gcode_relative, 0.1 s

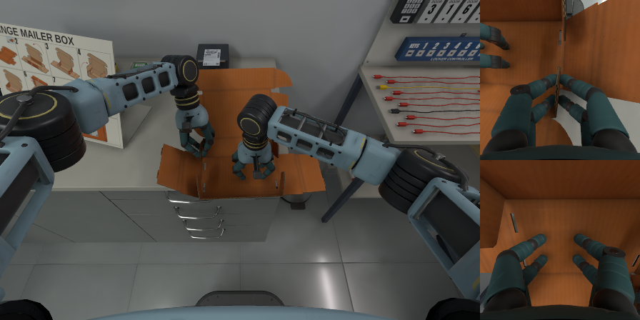R 467 -37 913, 0 0 -100, -5 100 0, 39, tips 19 -28 131, 19 28 131, -19 28 131, -19 -29 131. L 518 112 945, -35 -12 -93, -8 99 -10, 0, tips 18 5 131, 19 -9 131, -19 -11 131, -19 3 129. Base. Head 0 56. Camera 122 0 1487, 55 0 -83, 0 -100 0

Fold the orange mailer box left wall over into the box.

T1 G91 G1 X0.0 Y0.0 Z0.0 A0.0 B0.0 C0.0 S40.6
T2 M100 (thumb) 0.0 -1.9 -2.0
T2 M100 (index) 0.0 4.7 -4.7
T2 M100 (middle) 0.0 3.4 -3.8
T2 M100 (ring) 0.0 -3.6 -2.7
